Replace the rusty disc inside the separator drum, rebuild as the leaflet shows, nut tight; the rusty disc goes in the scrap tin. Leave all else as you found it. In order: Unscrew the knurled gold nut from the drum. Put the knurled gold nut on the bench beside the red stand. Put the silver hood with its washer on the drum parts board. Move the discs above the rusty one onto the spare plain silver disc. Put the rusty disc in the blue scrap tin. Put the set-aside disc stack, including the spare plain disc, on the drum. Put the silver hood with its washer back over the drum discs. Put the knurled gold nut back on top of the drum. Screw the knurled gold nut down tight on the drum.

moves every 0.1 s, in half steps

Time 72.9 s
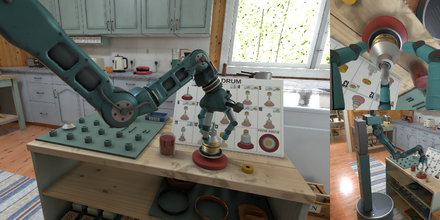C516 R539565385500600500400500507068t500458652i537521652m464521652e466533357

R498536500
R498526500
R498514500
hold
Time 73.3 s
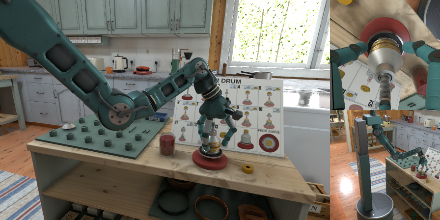C516 R539570385500600500400500507068t500458652i537521652m464521652e464534356

hold
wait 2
Rt500505500i496498500m504498500
hold
hold
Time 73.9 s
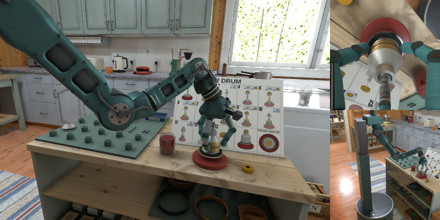C516 R539570385500600500400500507062t500461652i534520652m466520652e464535356

Rt500504500i496498500m504498500
Rt500504500i496498500m504498500
Rt500504500i496498500
Ri496498499m504498499
Rt500503499i495497499m505497499
Rt500505499i494497499m506496499
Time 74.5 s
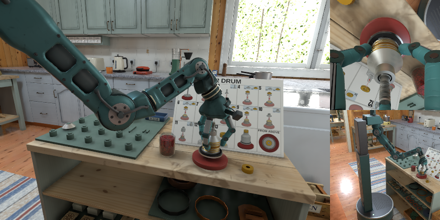C516 R539570385500600500400500507053t500465652i530517652m470518652e464535356

hold
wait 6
R497496503
R497488503
R498474502
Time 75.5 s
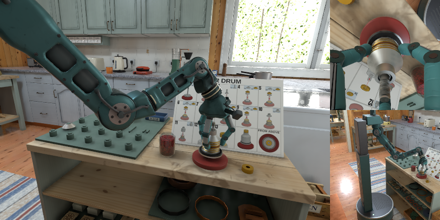C516 R539569385500600500400500507052t500466652i530517653m470517653e464534357

R498464500
R498462500
R496470501
R496484501
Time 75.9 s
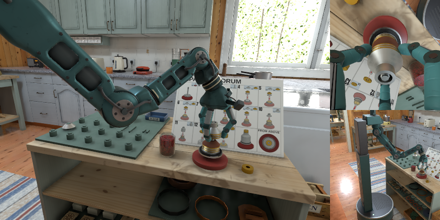C516 R539562385500600501400500507052t500466652i530517653m470517653e466533358

hold
hold
R498486502
R498470500
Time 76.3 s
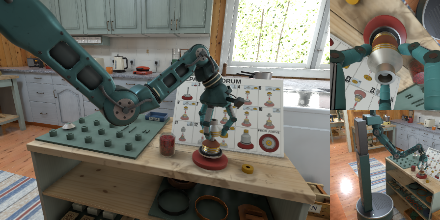C516 R539559385500600500400500507052t500466652i530517653m470517653e466532358

R496444501
R493430504
R480434511498496500500
R461454517498492500500
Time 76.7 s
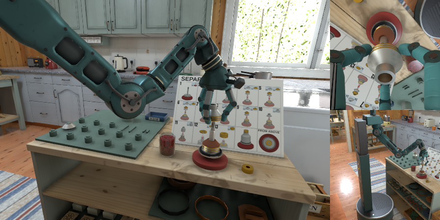C516 R536547386500600500400500505052t500466652i530517653m470517653e470528361

R434482527500488502500
R412502536500484502500
R397514543498480500500
R391516544498476500500
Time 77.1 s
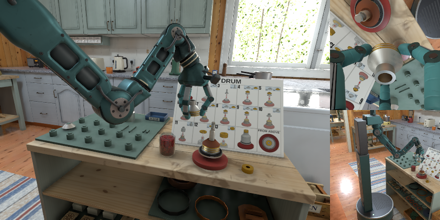C516 R518547393501600500400501493052t500466652i530517653m470517653e461533363

R389518544500474500500
R389518544500474502500
R391518544498474502500
R391518546498472502500
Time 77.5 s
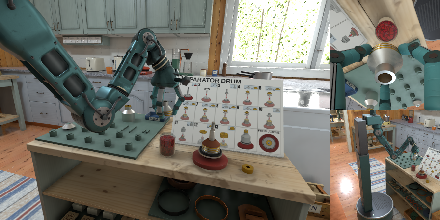C516 R496550402500600500403500475052t500466652i530517653m470517653e448540364

R391518546500468502500
R391518544500468500500
R391518544500468500500
R391518546500468502500
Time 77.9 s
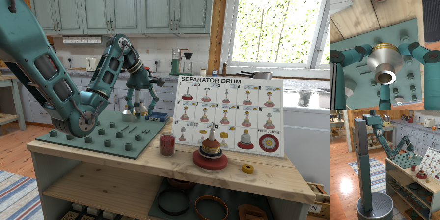C516 R474553411501600500412501453052t500466652i530517653m470517653e436544364

R391516546500466502500
R391518546500466502500
R391518544500466502500
R391518544500466502500
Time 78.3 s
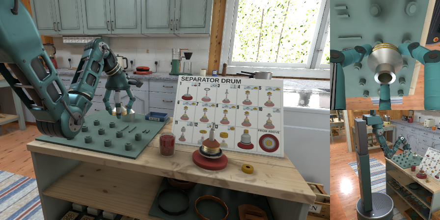C516 R452557420500600500426500433052t500466652i530517653m470517653e426546364

R391518544500466502500
R391518546500466502500
R391518546500466500500
R393518546500468500500
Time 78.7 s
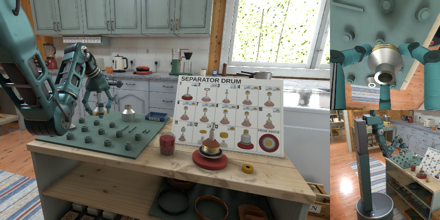C516 R432559428501600500442500419052t500466652i530517653m470517653e418546365

R393518546500470502500
R396518547500472502500
R396518547500474502500
R400518546500474502500
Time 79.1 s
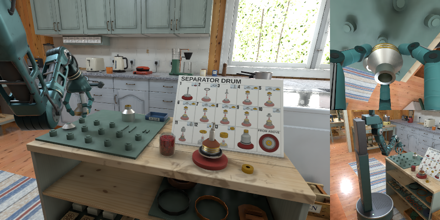C516 R409563437501600499460500408052t500466652i530517653m470517653e411543369

R407518545500476502500
R419516540501480504500
R443512531501486504500
R463508520502492502500
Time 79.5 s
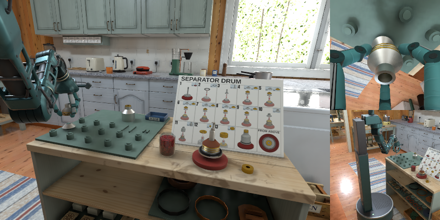C516 R391566445500600499474499403052t500466652i530517653m470517653e405540374

R482504510502496500500
R491504504
hold
hold
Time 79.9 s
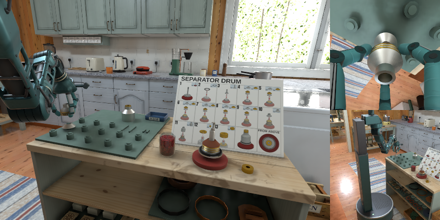C516 R389566445500600500475500403052t500466652i530517653m470517653e403539374

hold
hold
hold
R500504502
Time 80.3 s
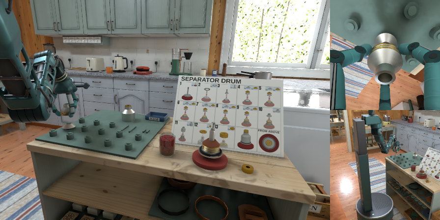C516 R389566445500600500475500403052t500466652i530517653m470517653e404539374

R503504503
hold
hold
hold
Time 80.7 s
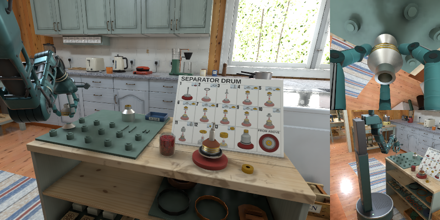C516 R390566445500600500475500403052t500466652i530517653m470517653e404539374

R496514501
R494528499500498500500
R495546497
R498554500
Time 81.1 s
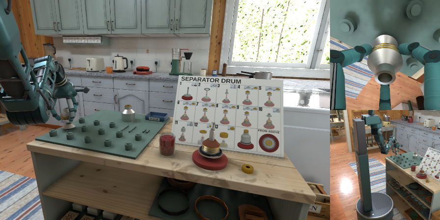C516 R389571445500600500476500403052t500466652i530517653m470517653e404541372

R500550502
R501538504
R499530504
R500526502
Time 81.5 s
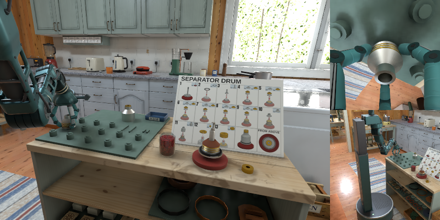C516 R389579445500600500476500403052t500466652i530517653m470517653e405542370

R500516502
hold
hold
Rt500503499i496498498m504497498
Rt500501500i499499500m501499500
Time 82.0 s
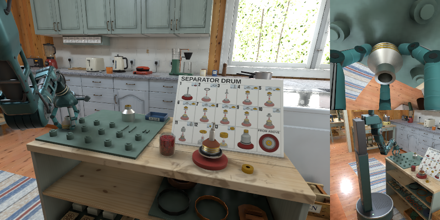C516 R389581445500600500476500403052t500466652i530517653m470517653e405542369

Rt500499500i501500500m499500500
Rt500499500i501501500m499501500
Rt500498500i502501500m498501500
Rt500497500i502501500m498501500
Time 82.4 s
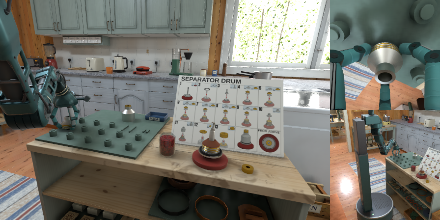C516 R389581445500600500476500403056t500464653i531518653m468518653e405542369

Rt500494500i505503500m495503500
hold
Rt500496500
hold
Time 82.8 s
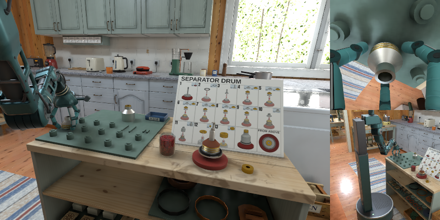C516 R389581445500600500476500403066t500459653i535520653m464521653e405542369

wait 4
R498502502
R498492502
R500476502
R500450502
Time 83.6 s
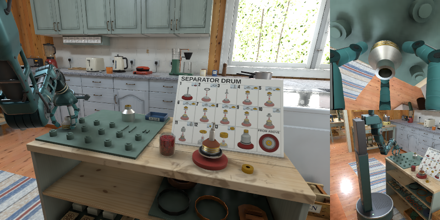C516 R389578445500600500476500403068t500458653i536521653m464521653e405542370

R500428502
R502418502
R510422500498502500500
R525444495498506500500
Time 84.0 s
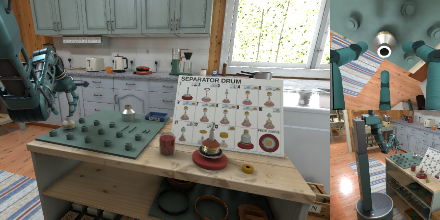C516 R390562444500600501475501403068t500458653i536521653m464521653e404539375

R544470486498510500500
R566486475498514500500
R585490469500518500500
R599490464500524498500
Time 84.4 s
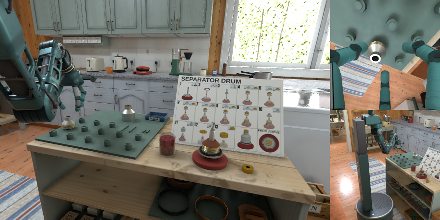C516 R402556439499600501466500406068t500458653i536521653m463521653e408540374

R606490461498526498500
R606490461498528498500
R608492460498530500500
R606492461500530498500
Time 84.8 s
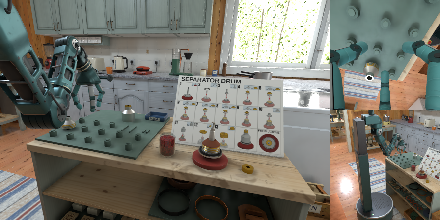C516 R424554431499600500448500414068t500458653i536521653m463521653e417543370

R608492460500532498500
R606492461498532498500
R606494461498532498500
R607494463500534498500
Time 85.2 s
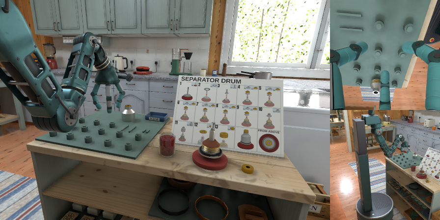C516 R446551422500600500430500428068t500458653i536521653m463521653e426544368

R606494461500534498500
R608494460500534500500
R606496461498534500500
R606496461498534498500
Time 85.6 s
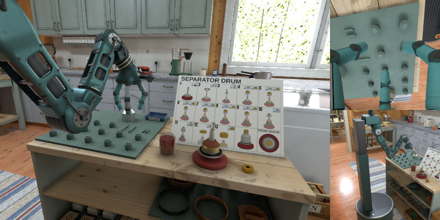C516 R468550413499600501415499448068t500458653i536521653m463521653e436543366

R606496461500534498500
R604496461500532498500
R602496460500532498500
R602496460499530496500
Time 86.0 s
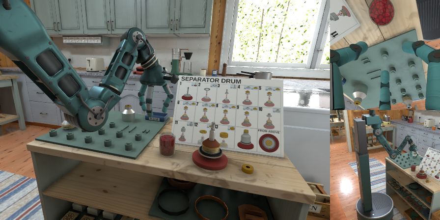C516 R489549405499600500406499466068t500458653i536521653m463521653e446540365

R599496458499530496500
R597494458500528498500
R595494459500526498500
R597496458500524498500
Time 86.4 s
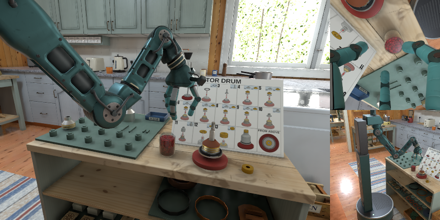C516 R513548395499600500401499489068t500458653i536521653m463521653e457536364

R602500460500524498500
R598502462500520498500
R587502467500516498500
R562500476500512498500
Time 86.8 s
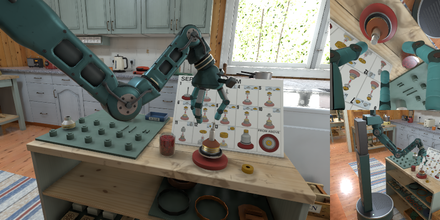C516 R531548388499600500400499502068t500458653i536521653m463521653e468529361

R538500486500508498500
R515500495
R504500499
hold
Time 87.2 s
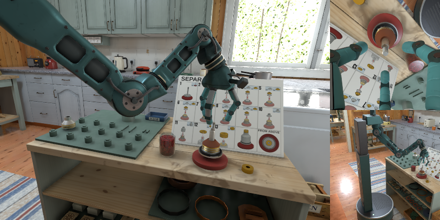C516 R539547385499600500400499507068t500458653i536521653m463521653e471527361

hold
hold
hold
R494502501
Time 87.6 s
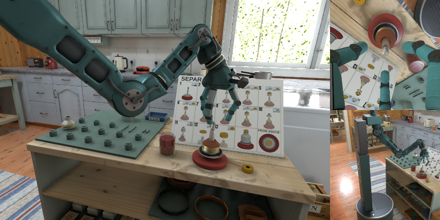C516 R539547385500600500400500507068t500458653i536521653m463521653e471527361

R492500502
hold
hold
hold
R498512500
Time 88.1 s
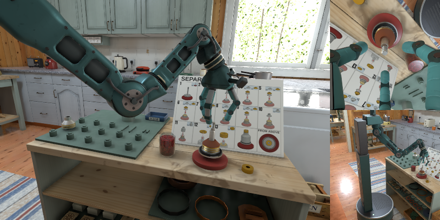C516 R538547385500600500400500507068t500458653i536521653m463521653e471527361

R498524500
R496544501
R496558501
R498566500
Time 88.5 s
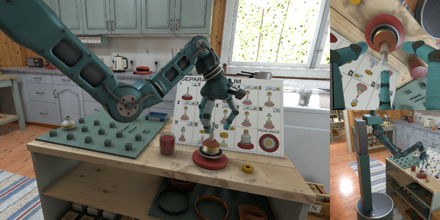C516 R538557385499600500400499507068t500458653i536521653m463521653e468530359

R498568500
R498560500
R496548501
R496534501
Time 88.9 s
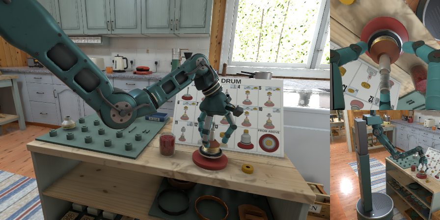C516 R539567385499600500400499507068t500458653i536521653m463521653e465534357

R498524502
R498514502
hold
hold
hold
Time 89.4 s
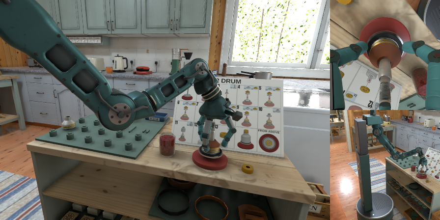C516 R539570385500600500400500507068t500458653i536521653m463521653e464534356

hold
Rt500505500i495497500m505497500
hold
Rt500505500
Rt500505500i495497500m505497500
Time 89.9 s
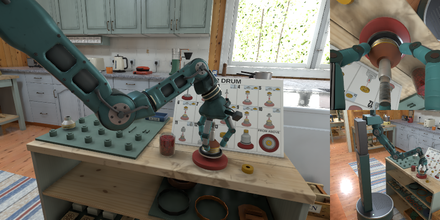C516 R539570385500600500400500507058t500462653i532519653m468519653e464534357

Rt500504499i496498499m504497499
Rt500502500i498499500m502499500
Rt500503499i497498499m503498499
Rt500505499i494496498m506496498
hold
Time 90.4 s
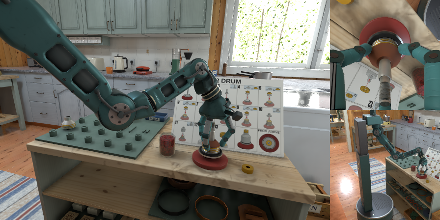C516 R539570385500600500400500507053t500465652i530517652m470517652e464534356

hold
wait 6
R498494500
R498486500
R498470500
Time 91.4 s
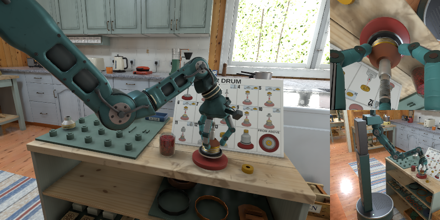C516 R539569385500600500400500507052t500465652i530517652m470517652e464534357

R496460501
R498460500
R497468503
R496482501
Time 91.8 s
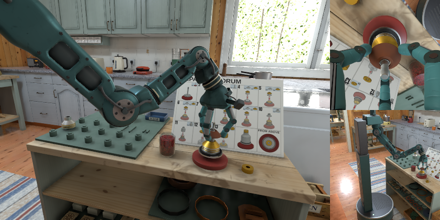C516 R538561385500600500400500507052t500465652i530517652m470517652e466532358

hold
R498500500
hold
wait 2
R498490500
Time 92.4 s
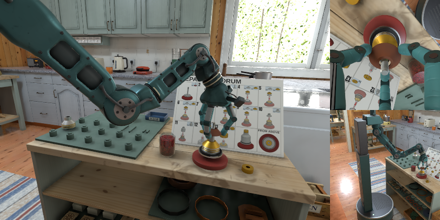C516 R539560385500600500400500507052t500465652i530517652m470517652e467532358

R496474501
R497448503
R493432506
R483436518500494498500
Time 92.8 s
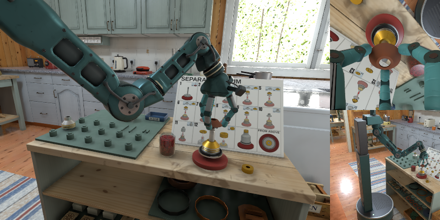C516 R538551385500600500400500507052t500465652i530517652m470517652e470529360

R466452534501486496500
R446476555503478493500
R431494568505470493500
R421504579505466493500
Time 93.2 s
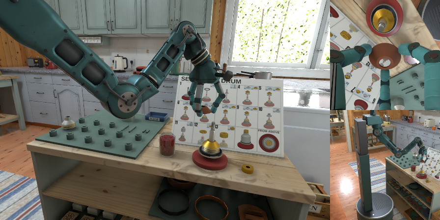C516 R531544393504600502400504496052t500465652i530517652m470517652e465530364

R418506583504464491500
R418506583506464490500
R418506583507464492500
R418506583507464492500
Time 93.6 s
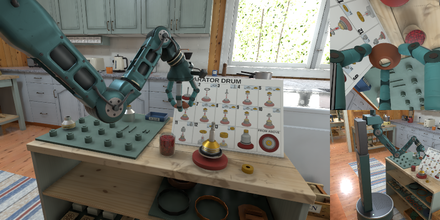C516 R513545412510599508406512468052t500465652i530517652m470517652e454535368

R418506583507462492500
R420506585509462492500
R423508586509464492500
R430512591509466492500
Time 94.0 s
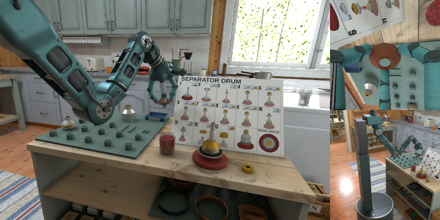C516 R498545427512598515417518447052t500465652i530517652m470517652e445537371

R439516595509468492500
R450520601509470494500
R462526607509472494500
R477532609511476494500
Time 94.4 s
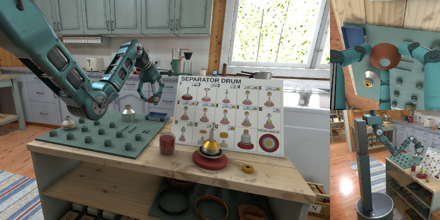C516 R486549450513596524434526430052t500465652i530517652m470517652e440536376

R489536609511480494500
R504538605509486494500
R517542605509488494500
R527542596507492494500
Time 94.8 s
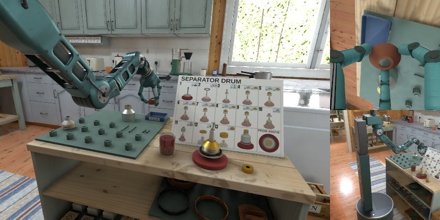C516 R486557472513594531444533424052t500465652i530517652m470517652e441529385

R532538583507494494500
R527528558
R518520535
R510510516504500499500
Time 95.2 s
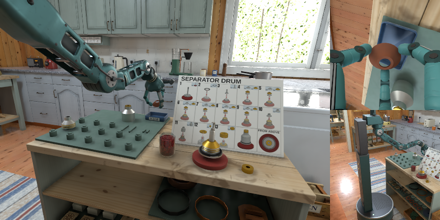C516 R491562485514593533447536423052t500465652i530517652m470517652e444519393

hold
hold
hold
hold
R498502502
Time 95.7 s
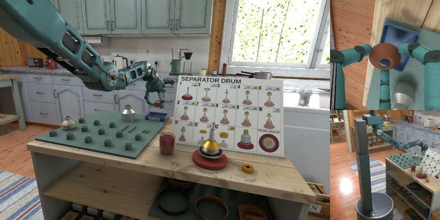C516 R492563486515593535447537424052t500465652i530517652m470517652e445519393

R498504502
R498510502
R499520504
R499534506
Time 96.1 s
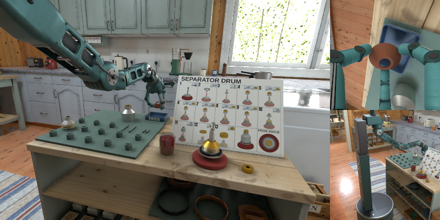C516 R492565486515593535447537424052t500465652i530517652m470517652e445518393

R499544506
R497544505
R497538503500500498500
R496530501
